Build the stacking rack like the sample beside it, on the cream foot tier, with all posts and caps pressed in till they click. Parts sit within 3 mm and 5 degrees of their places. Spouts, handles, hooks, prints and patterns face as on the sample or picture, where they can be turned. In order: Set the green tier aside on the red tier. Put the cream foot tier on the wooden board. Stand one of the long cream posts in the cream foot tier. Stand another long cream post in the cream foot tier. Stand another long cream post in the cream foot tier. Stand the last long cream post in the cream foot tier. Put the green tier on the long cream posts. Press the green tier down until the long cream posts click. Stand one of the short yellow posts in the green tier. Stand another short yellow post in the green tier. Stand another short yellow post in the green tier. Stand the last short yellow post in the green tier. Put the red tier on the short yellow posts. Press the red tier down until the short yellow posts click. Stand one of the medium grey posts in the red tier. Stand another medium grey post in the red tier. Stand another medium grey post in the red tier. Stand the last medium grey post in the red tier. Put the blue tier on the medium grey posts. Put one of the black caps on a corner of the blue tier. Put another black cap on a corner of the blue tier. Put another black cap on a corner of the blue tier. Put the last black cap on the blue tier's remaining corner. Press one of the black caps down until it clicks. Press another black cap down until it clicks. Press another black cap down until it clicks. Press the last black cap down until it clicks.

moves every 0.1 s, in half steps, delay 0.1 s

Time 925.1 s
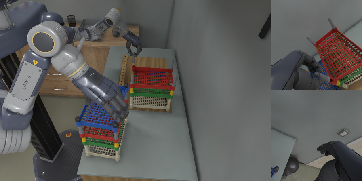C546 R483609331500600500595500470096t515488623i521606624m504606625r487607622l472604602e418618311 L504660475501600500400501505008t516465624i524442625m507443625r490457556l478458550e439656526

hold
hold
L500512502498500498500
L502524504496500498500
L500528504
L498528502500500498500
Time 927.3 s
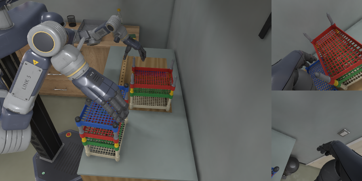C546 R483609331500600500595500470096t515488623i521606624m504606625r487607622l472604602e418618311 L505669476502600498400502505096t515511623i521397625m504394625r488399623l473401605e434664524

Lt500492501i500502500m500504500r500504500l499505502
L498488498t500489501i500510500m500512500r500512500l500510505
L498474498t500486501m500512500r500511500l500511505
L498456500t500487500i500507499m500512500r500511500l500512502e521466506
L496448502t499487500i500508499m500512500r500511500l500512501e521460508
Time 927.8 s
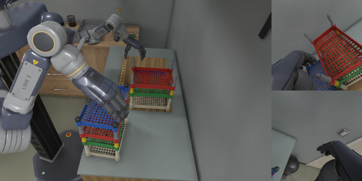C546 R483609331500600500595500470096t515488623i521606624m504606625r487607622l472604602e418618311 L505666476502600498400502505080t516501624i521408626m504404625r488404622l472408608e435662525

L497466510t499487500i500511500m500512500r500511500l500511500
L500494522500502498500t500488500i500511500m500512500r500511500l500510499
L499516530504506496500t500490500i500512500m500512500r500512500l500510500
L500532536507510493500t500491500i500512500m500512500r500512500l500504500
L501552548507512491500t500498500i500505500m500504500r500506500l500499500
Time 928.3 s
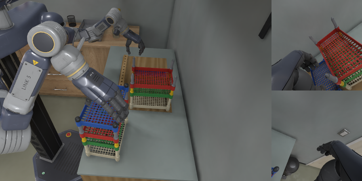C546 R483609331500600500595500470096t515488623i521606624m504606625r487607622l472604602e418618311 L505661480503600499400503507045t515482624i521422626m504422625r488421622l472427609e434659527

L502566562509512489500t501496499i500502499m500501499r500506500l500501500
L501572566509512487500t500498500i500504500m500503500e421558494
L501574566509514489500t500496500m500505500r500504500e423552490
L501574568509514489500e432550481
L503576564509512489500t500497500m500501500e439548474
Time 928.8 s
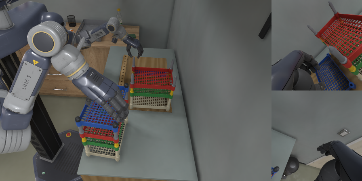C546 R483609331500600500595500470096t515488623i521606624m504606625r487607622l472604602e418618311 L507679497513599506403512520030t515476624i521431626m504430625r488431622l472429609e415674526

L501582550507510491500t500492499i500504499m500501500e453556457
L500590536505508493500t500499500i500502500e470570429
L500596518i500499500e485576409
L498598504i500498500e494566402
L498592498502500500500e495552410
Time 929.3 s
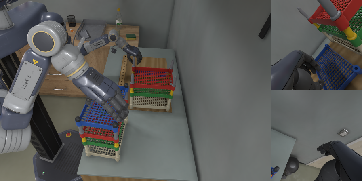C546 R483609331500600500595500470096t515488623i521606624m504606625r487607622l472604602e418618311 L508703510521597510406517529023t515472624i521434625m504433625r488432622l472430609e404691510

L496582498t500501500e496536426
L496558500e500524446
L498534500e504514465
L498516500e504506483
hold
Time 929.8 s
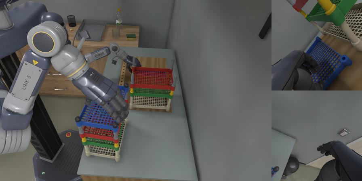C546 R483609331500600500595500470096t515488623i521606624m504606625r487607622l472604602e418618311 L508722509521597511406517529026t515474624i521433625m504433625r488432622l472430609e404701491

hold
hold
L498508498
L496522496
L496534496
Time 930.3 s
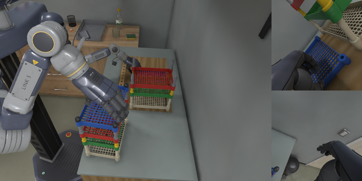C546 R483609331500600500595500470096t515488623i521606624m504606625r487607622l472604602e418618311 L507725509521597511406517529026t515474624i521433625m504433625r488432622l472430609e404701490

L498540496
L498536498
L498526500
L496512500
L498502500
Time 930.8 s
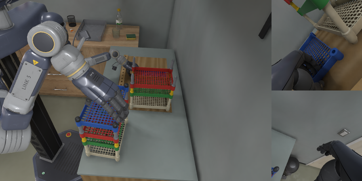C546 R483609331500600500595500470096t515488623i521606624m504606625r487607622l472604602e418618311 L507734509521597511406517529026t515474624i521433625m504433625r488432622l472430609e402702486

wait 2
Lt500496500i500503500m500504500r500505500l500505500
Li500504500r500506500
Lt500496500i500504500m500505500r500506500l500506500
Lt500496500i500504500m500505500r500506500l501506500
Lt500496500i500504500m500505500r500506500l501506500
